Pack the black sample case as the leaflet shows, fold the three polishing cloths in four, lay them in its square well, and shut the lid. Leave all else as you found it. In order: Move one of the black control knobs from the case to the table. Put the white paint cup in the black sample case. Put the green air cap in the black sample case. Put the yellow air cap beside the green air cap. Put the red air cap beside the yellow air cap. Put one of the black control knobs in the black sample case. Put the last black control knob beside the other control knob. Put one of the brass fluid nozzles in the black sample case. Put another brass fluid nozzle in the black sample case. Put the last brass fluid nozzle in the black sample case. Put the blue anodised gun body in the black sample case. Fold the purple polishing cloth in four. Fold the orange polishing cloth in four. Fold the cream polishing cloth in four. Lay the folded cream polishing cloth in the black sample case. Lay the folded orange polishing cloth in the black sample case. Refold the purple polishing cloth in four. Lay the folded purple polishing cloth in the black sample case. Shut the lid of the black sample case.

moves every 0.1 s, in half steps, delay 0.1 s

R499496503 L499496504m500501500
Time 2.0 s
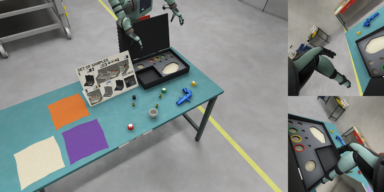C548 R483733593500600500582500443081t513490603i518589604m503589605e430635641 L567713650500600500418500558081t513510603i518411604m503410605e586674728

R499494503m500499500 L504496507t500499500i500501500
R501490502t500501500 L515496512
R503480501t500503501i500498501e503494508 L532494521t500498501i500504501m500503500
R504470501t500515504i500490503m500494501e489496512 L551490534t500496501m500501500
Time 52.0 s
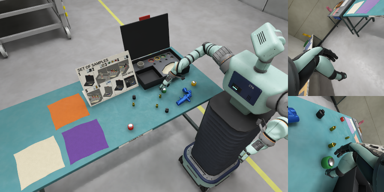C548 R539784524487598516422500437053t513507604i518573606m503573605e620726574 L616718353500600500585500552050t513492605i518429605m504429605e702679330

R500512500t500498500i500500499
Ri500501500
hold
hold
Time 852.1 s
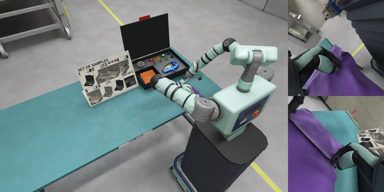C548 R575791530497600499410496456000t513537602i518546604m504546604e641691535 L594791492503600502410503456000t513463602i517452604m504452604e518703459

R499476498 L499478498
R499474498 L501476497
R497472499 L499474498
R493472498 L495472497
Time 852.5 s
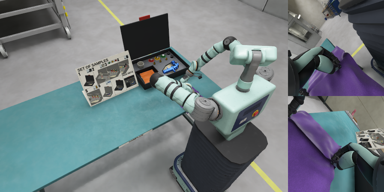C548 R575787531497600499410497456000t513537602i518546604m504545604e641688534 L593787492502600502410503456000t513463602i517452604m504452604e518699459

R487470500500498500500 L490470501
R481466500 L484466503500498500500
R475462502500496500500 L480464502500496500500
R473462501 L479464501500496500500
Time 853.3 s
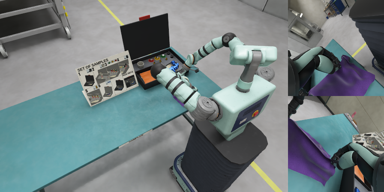C548 R565773532497600499412497452000t513537602i518546604m504545604e634678529 L585773494503600502412503453000t513463602i517452604m504452604e520677457

R470468497501496502500e487502492 L477470499
R470472497e487510498 L474472498500498500500
R470476499500498500500e486512496 L474474498
R469476496e480506490 L473478496498498501500
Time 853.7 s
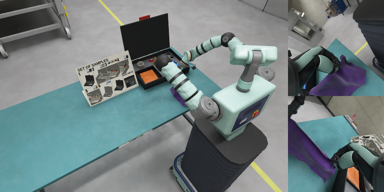C548 R558766532497600499413497450000t513537602i518546604m504545604e631676526 L579766495503600502413504451000t513463602i517452604m504452604e526664455

R469476496500498500500 L472478497
R468476498 L472478499501498502500
R472480497501498502500e487514494 L476480497501498502500
R477482495 L480482496500498500500
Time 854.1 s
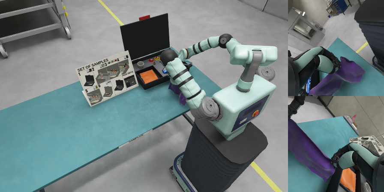C548 R552762531497600498414497449000t513537602i518546604m504545604e627677523 L574762495503600502414503450000t513463602i517452604m504452604e531655453

R485486499 L487488498e499492492
R491490499 L493492498e496500495
L497494499e499500498
hold
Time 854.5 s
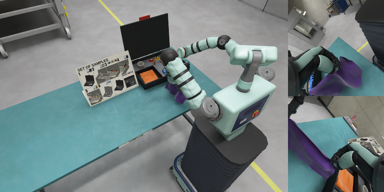C548 R547759531497600499414497448000t513537602i518546604m504545604e625678522 L569759494503600502414504449000t513463602i517452604m504452604e531653451

hold
hold
hold
hold
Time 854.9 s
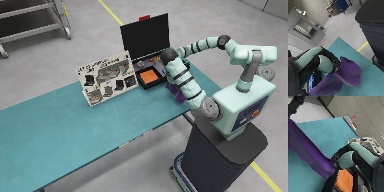C548 R547758531497600499414496448000t513537602i518546604m504545604e625678522 L569758494503600502414503449000t513463602i517452604m504452604e530653450

L504498499
R504496499
hold
hold
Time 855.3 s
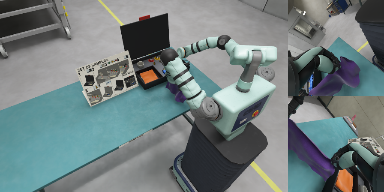C548 R547758531497600499414496448000t513537602i518546604m504545604e625678522 L569759495503600502414503449000t513463602i517452604m504452604e530653451

hold
R502498499
hold
hold
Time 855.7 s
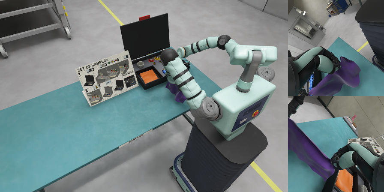C548 R547758531497600499414496448000t513537602i518546604m504545604e625678522 L569759495503600502414503449000t513463602i517452604m504452604e530653451

hold
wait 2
Le491506499
Le472518490
Le461526485
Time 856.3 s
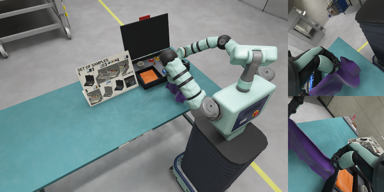C548 R547758531497600499414496448000t513537602i518546604m504545604e625678522 L569758495503600502414503449000t513463602i517452604m504452604e530653450

L501498497500498500500e466524486
Le473522488
Le478520490
Le480518492
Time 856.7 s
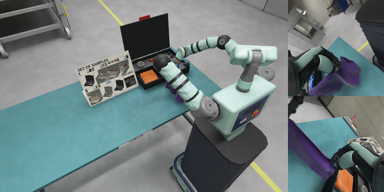C548 R547758531497600499414496448000t513537602i518546604m504545604e625678522 L569759494503600502415503448000t513463602i517452604m504452604e522658447

Le480518492
Le480520492
Le480520492
Le480522492
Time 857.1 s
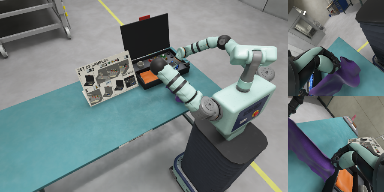C548 R547759531497600499414496448000t513537602i518546604m504545604e625678522 L569759494503600502415503448000t513463602i517452604m504452604e518662444

Le480522490
Le477530489
Le475536487
R504502499499500503500 L502502499499500503500e487526498
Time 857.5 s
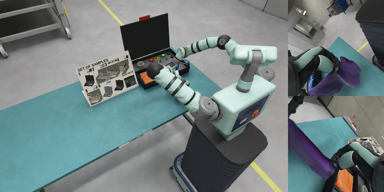C548 R547759531497600499414496448000t513537602i518546604m504545604e625678522 L569759494503600502415503448000t513463602i517452604m504452604e513666442

R504512499497500505500 L504514499497500505500e505510515
R507518502496500508500 L507520502496500508500e518500528
R510518505494500508500 L510518505497500509500e523496530
R517518507494500508500 L517516507497500509500e531492536
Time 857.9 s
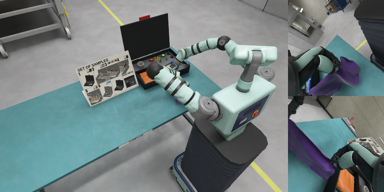C548 R547762532493600496415492449000t513537602i518546604m504545604e627681524 L569762495499600499415498448000t513463602i517452604m504452604e514668444

R525516511496500508500 L524516509494500508500e540492544
R530512515496500508500 L530512513494500508500
R532512515496500508500 L533512517496500508500
R533512517496500508500 L535512516496500508500
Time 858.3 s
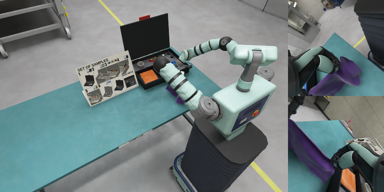C548 R551765534488599493415486449000t513537602i518546604m504545604e632685529 L573766497493600496415492448000t513463602i517452604m504452604e523666453

R533512517494500508500 L533512517496500508500
R533512517496500508500t501513494 L530512515496500508500
R528512514496500508500 L528510514498500507500
R527512512496500506500 L527510512498500507500
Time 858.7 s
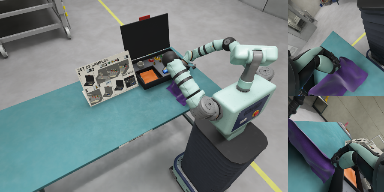C548 R559769538481598489416478450000t513537602i518546604m504545604e640689534 L581770502487599492416484449000t513463602i517452604m504452604e534665462

R527512510497500505500 L527512510497500505500
R527512510497500505500 L527512510497500505500
R525512511497500505500 L525512511497500505500
R525512513497500505500 L525512511497500505500
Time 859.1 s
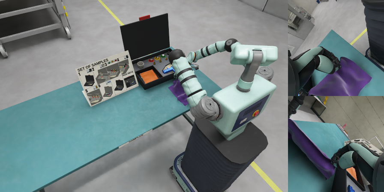C548 R565773541477596487417473450000t513537602i518546604m504545604e646694537 L587773505482598489416479449000t513463602i517452604m504452604e543666468

R525512511496500506500 L527512510497500505500
R525512511496500506500 L525512511498500507500
R524514509497500505500 L523512511
R522514510497500505500 L524514509499500504500
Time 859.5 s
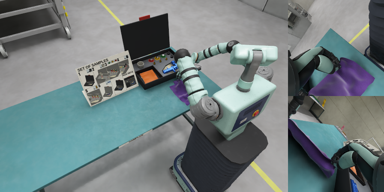C548 R570776544473595484419468451000t513537602i518546604m504545604e651698539 L592776508478597487417474450000t513463602i517452604m504452604e551668472

R522514510497500505500 L521516508497500505500
R522514510497500505500 L522514510497500505500
R522514510497500505500 L522514510497500505500
R522516510499500504500 L522514510499500504500
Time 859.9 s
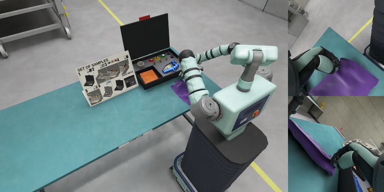C548 R574779547469593482420464452000t513537602i518546604m504545604e655703540 L596780510475596485418470451000t513463602i517452604m504452604e558672475

R522516510497500505500 L521514508499500504500
R521514508497500505500 L521516508497500503500
R520514508499500503500 L520516508497500503500
R517512507499500503500 L517512507499500504500
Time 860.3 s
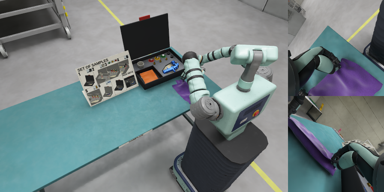C548 R579784550466592480422460452000t513537602i518546604m504545604e659708540 L601784513472594482419467452000t513463602i517452604m504452604e564677477

R514510504499500503500 L514510504
R511508503499500503500 L511508503501500502500
R507504502 L507506502
R504500499 L504502499500500500500
